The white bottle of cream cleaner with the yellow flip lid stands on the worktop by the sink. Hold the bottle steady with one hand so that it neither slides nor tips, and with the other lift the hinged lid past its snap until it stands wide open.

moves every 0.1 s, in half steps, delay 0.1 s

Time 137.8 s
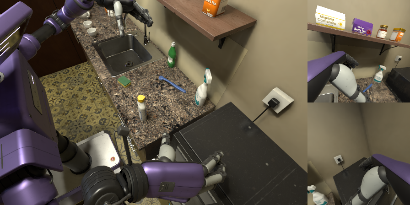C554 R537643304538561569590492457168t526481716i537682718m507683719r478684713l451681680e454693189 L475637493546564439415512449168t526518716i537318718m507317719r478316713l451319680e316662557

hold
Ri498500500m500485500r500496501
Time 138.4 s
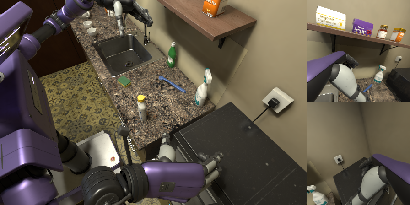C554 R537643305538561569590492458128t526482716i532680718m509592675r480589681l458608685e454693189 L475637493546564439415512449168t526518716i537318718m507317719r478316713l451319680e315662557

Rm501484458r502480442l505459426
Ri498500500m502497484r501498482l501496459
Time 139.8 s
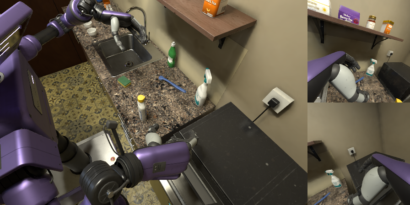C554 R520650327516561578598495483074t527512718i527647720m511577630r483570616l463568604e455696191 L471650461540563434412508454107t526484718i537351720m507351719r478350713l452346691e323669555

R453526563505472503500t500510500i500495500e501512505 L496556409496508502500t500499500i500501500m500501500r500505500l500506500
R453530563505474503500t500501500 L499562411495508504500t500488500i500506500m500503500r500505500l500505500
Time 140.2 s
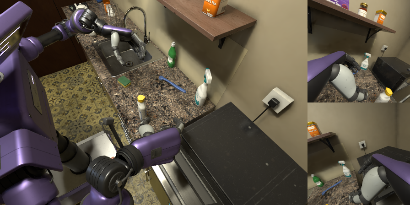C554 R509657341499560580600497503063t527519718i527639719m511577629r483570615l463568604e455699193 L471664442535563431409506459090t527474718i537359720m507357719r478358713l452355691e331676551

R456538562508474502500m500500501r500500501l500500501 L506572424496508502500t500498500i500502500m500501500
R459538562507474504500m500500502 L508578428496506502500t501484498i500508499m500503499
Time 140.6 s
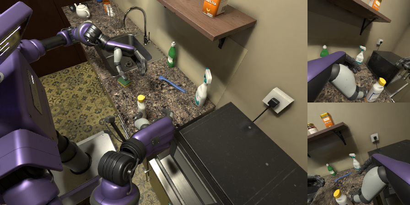C554 R499666356482559579597499523060t527522718i527641720m511576630r483570616l462568605e457702196 L473681426530561427407503464076t527465717i537365719m507361719r478359713l452357691e338688545

R469538549506480501500 L514572450496506502500t499510501
R475534538506484501500 L512560461496504502500
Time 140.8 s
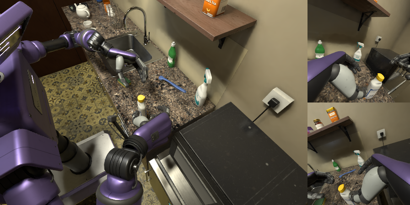C554 R495671362475558578595500531060t527522718i527641720m511576630r483570616l462568605e457704198 L474689420527561426406502466086t526474717i537362720m507361719r478359713l452357691e341693542

R481526528506490501500 L508544475
R485516517504494500500 L504528486500500500500
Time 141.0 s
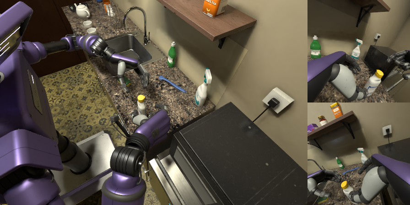C554 R493674365470557577593500536060t527522718i527641720m511576630r483570616l462568605e457707200 L475694417526560425405500468087t526475718i537361719m507361719r478359713l452357691e342697540

R491508507502498501500 L501514491500500500500
hold
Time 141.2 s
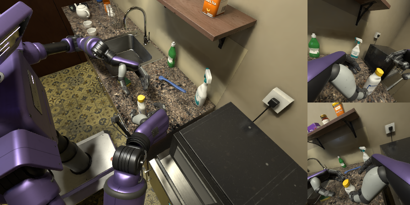C554 R492675367469556577593500538060t527522718i527641720m511576630r483570616l462568605e458708200 L476696416526560424405500468087t526475718i537361719m507361719r478359713l452357691e342698539

hold
hold
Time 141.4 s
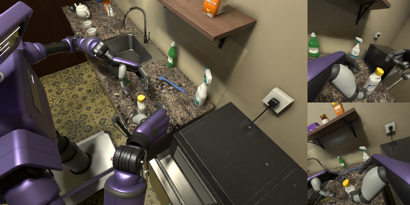C554 R492675367469556577593500537060t527522718i527641720m511576630r483570616l462568605e457708200 L476696416526560424405500468087t526475718i537361719m507361719r478359713l452357691e342698539

L498498499
hold
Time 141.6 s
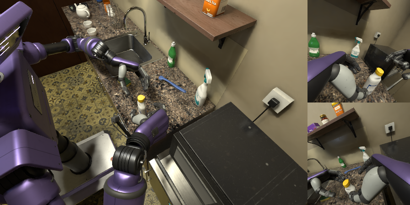C554 R492675367469556577593500537060t527522718i527641720m511576630r483570616l462568605e457708200 L476696416526560425405500468087t526475718i537361719m507361719r478359713l452357691e342698539

hold
R496496495 L498496496
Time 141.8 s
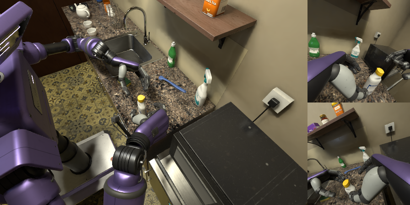C554 R492675367469556577593500537060t527522718i527641720m511576630r483570616l462568605e457708200 L476696416526560425405500468087t526475718i537361719m507361719r478359713l452357691e342698539

R494496494
hold
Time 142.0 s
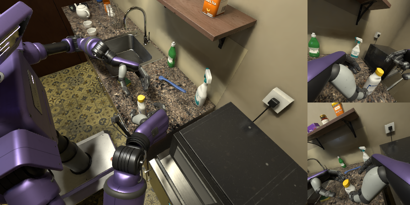C554 R492675366469556577593500537060t527522718i527641720m511576630r483570616l462568605e457708200 L476696416526560425405500468087t526475718i537361719m507361719r478359713l452357691e342698539

hold
hold
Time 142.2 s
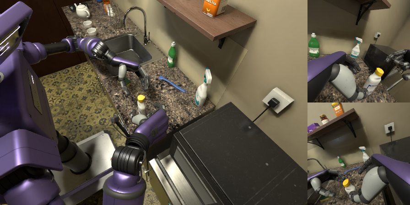C554 R492675366469556577593500537060t527522718i527641720m511576630r483570616l462568605e457708200 L476696416526560425405500467087t526475718i537361719m507361719r478359713l452357691e342698539

R496500502t500509500i500492500 L502500485t500497500i500501500r500503500l500502500
R494504510t500513500i500488500 L508502467t501491500i500504500m500502500r500506500l500505500
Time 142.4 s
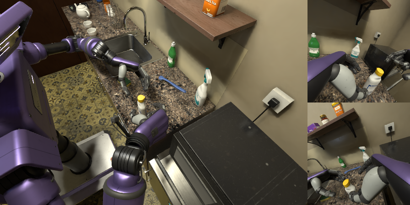C554 R492675367469556577593500537058t527524718i527639720m511576630r483570616l462568605e457708200 L476696415526560424405500468087t526475718i537361719m507361719r478360713l452357691e343698539

R492510521500498500500t500513500i500488500 L517508445498502499500t500497500i500501500m500501500
R490514529t500503499i500497499l501500499 L523516430t501488498i500507499m500504499r500505500l500505500
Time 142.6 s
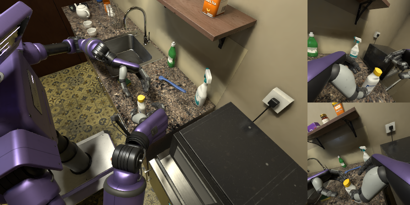C554 R491676369469556576593500538043t527534718i527630720m511576630r483570616l462568605e459708202 L478697410526560424405500468080t527469718i537364720m507363719r478364713l452361691e347700536

R489516531t500513498i501486498m500500496r500501496l501500497 L523528426498502499500t499498500i500504500m500503500l500502500
R489514531503500499500t499502500i499497500m500500501r499500500l501500500 L520534431t500497500i500505500m500505500r500505500l500504500
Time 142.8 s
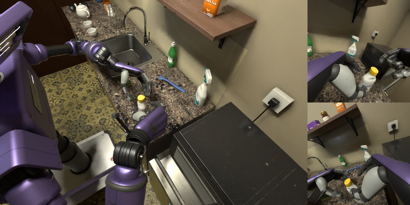C554 R490678373468557576592501538039t527536717i527627719m511576629r483571615l463568604e461708204 L481700402524560423405500470072t527464717i537368719m507365719r478367713l452363691e353703531

R489512526t499499500i499501500m500500501r500500501 L515534444498500499500t499500501i500504501m500504501l500504500
R492508521503500499500t500497501i499504501 L511528455499500497500t500497500i500505500m500505500r500505500
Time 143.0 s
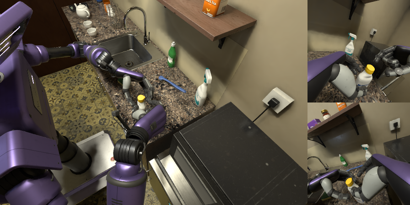C554 R489680376468556576592500539036t526539717i527625719m511576630r482570615l463568604e462710207 L483704395524559423405500470071t526465717i536369719m507367719r478370713l452365691e357706526

R493504512t500499500 L506520471499500497500t500497500i500505500m500505500r500504500l500504500
R494502506 L501512482t500497500m500505500
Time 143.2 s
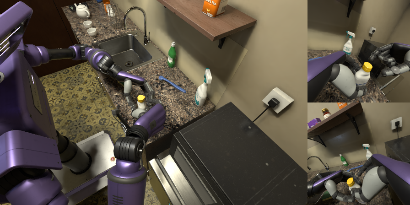C554 R489681378467556576592500539038t526537718i526627719m511576630r483571616l463568605e463711208 L484706392524559423404500471066t527463717i536373719m507370719r478372713l452367691e359708524

L499504490t500494499i500504499m500502499l500503500
Lt501483497i500509498m500504499
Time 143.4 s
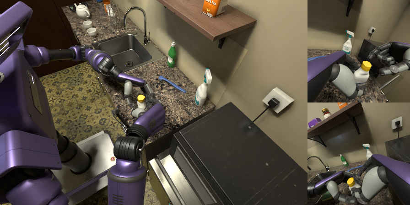C554 R489681379468556577592500539038t526538717i526627720m511576630r483571616l463568605e463712209 L484707391524559423404501471061t527461717i536375719m507373719r478373713l452369691e359709523

Lt500498500i500502500m500501500
Lt500494499i500504500m500504500r500506500l500506500
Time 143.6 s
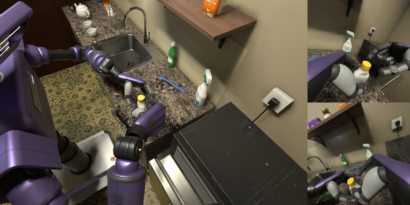C554 R489681378468556577592500539038t526538717i526627720m511576630r483571616l463568605e463712209 L484707391524559423404501470049t527452716i536380718m507375718r478373713l452370691e359709523

Lt499508502i500501501m500503501r500505500l500505500
Lm500504500r500505500l500505500
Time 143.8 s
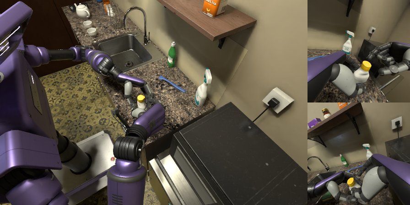C554 R489681379468556577592500539038t526538717i526627720m511576630r483571616l463568605e463712209 L484707391524559423405501470049t527454716i536380719m507377719r478378713l452374691e359710523

Li500503500m500504500r500505500l500505500
Li500504500m500505500r500505500l500505500
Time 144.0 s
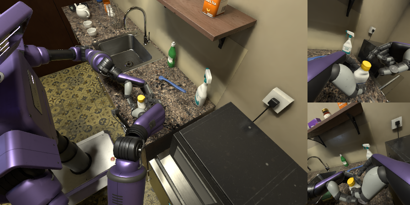C554 R489681379468556577592500539038t526538717i526627720m511576630r483571616l463568605e463712209 L484707391524559423405501470053t526460718i536381719m507379719r478380713l452376691e359710523

Lr500505500l500505500
Li500503501m500504501r500505500l500506500
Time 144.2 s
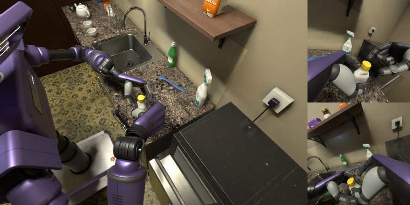C554 R489681379468556577592500539038t526538717i526627720m511576630r483571616l463568605e463712209 L484707391524559423405501470051t526460718i536384719m507382719r478383713l451380691e359710523

Li500504500m500505500r500505500l500506500
Li500505500m500505500r500505500l500506500
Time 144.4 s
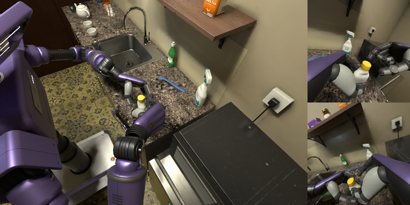C554 R489681379468556577592500539038t526538717i526627720m511576630r483571616l463568605e463712209 L485707391524559423405501470049t526460718i536385720m507384720r478387713l451384691e359710523

Lt500496499i500502499m500501499r500504500
Lt501483497i500507498m500503499
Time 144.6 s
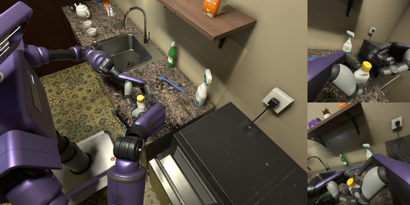C554 R489681379468556577592500539038t526538717i526627720m511576630r483571616l463568605e463712209 L485707391524559423405501470046t526460718i536388719m508386719r478389713l451387691e359709523

Lt502471493i500512496m500506497
Lt503465490i499518495m500509497r500505498
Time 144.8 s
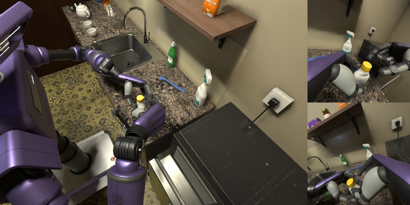C554 R489681379468556577592500539038t526538717i526627720m511576630r483571616l463568605e463712209 L485707391524559423405501470040t526453717i537388719m507386719r478389713l451388691e359710523

Lt503468491r500506498
Lt503467491i499520494m500511497l501501500
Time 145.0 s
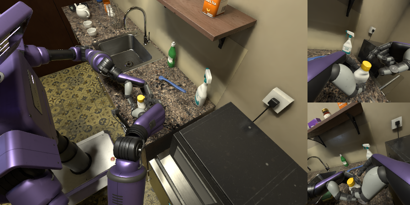C554 R489681379468556577592500539038t526538717i526627720m511576630r483571616l463568605e463712209 L485707391524559423405501470039t527452717i536388719m507387719r478390713l451388691e359710523

hold
hold
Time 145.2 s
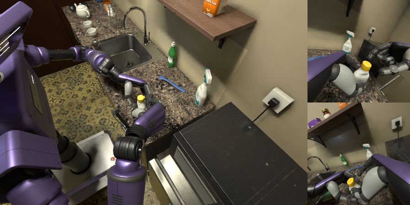C554 R489681379468556577592500539038t526538717i526627720m511576630r483571616l463568605e463712209 L485707391525559423405501470038t527453717i536388719m507387719r478390713l452388691e359710523

Lt502467490
hold
